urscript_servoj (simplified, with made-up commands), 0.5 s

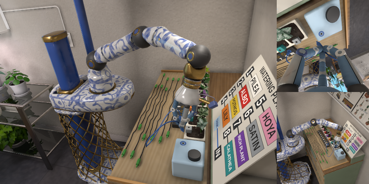R joints 7 62 -54 51 30 85 99, 553 -325 181, -21 -17 -96, -77 -57 27, 2, tips 0 -10 145, 7 3 147, -8 3 147. Torso joints 582. Base. Camera 622 -910 661, -31 81 -50, 95 29 -11
servoj([0.1236, 1.0803, -0.9389, 0.8877, 0.5277, 1.4885, 1.7238])
rq_move(251)
set_thumb([0.000, -0.010, 0.145])
set_index([0.007, 0.003, 0.147])
set_middle([-0.008, 0.003, 0.147])
set_torso([0.582])
set_base([0.000, 0.000, 0.0000])

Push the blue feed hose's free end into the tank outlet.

servoj([0.1603, 1.1270, -0.9327, 0.8429, 0.5383, 1.4598, 1.7517])
rq_move(255)
set_thumb([0.000, -0.008, 0.144])
set_index([-0.001, 0.000, 0.143])
set_middle([0.001, 0.000, 0.143])
